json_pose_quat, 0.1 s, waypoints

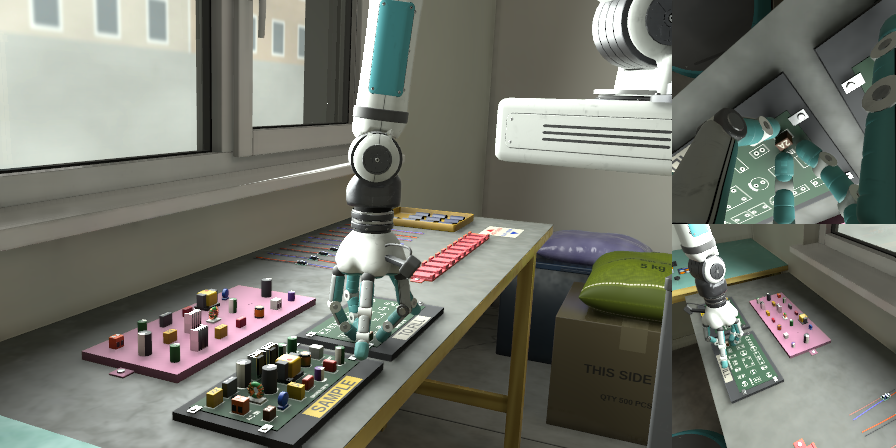R 321 261 15, 0 0 -100, 96 29 0, 23, tips 0 -20 146, 106 -34 135, 12 16 147, -11 16 147, -106 -34 135. Camera -272 999 348, 66 -73 -18, -74 -67 3
{"arm": {"position": [0.321, 0.261, 0.015], "rotation": [0.001, -0.597, -0.802, 0.001], "gripper": 0.023, "thumb": [0.000, -0.020, 0.146], "index": [0.106, -0.034, 0.135], "middle": [0.012, 0.016, 0.147], "ring": [-0.011, 0.016, 0.147], "little": [-0.106, -0.034, 0.135]}}

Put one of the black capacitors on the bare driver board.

{"arm": {"position": [0.321, 0.261, 0.023], "rotation": [0.002, -0.592, -0.806, 0.000], "gripper": 0.024, "index": [0.111, -0.036, 0.131], "middle": [0.012, 0.017, 0.146], "ring": [-0.012, 0.016, 0.146], "little": [-0.111, -0.036, 0.131]}}
